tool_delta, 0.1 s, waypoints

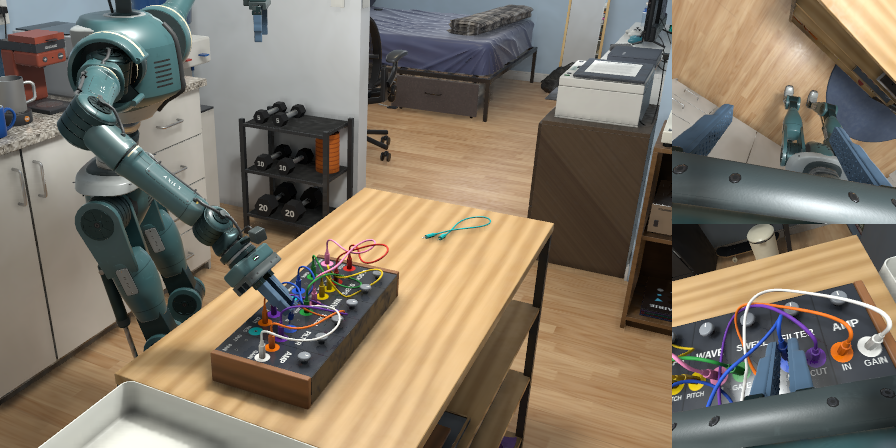R -87 710 1212, 69 65 -31, -42 1 -91, 11. L -208 354 2105, 0 100 0, -4 0 -100, 110. Base. Camera 1621, 0 41 91, 100 -1 0

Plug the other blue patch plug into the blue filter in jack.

R500500500500500500490 L500500501 B500500500
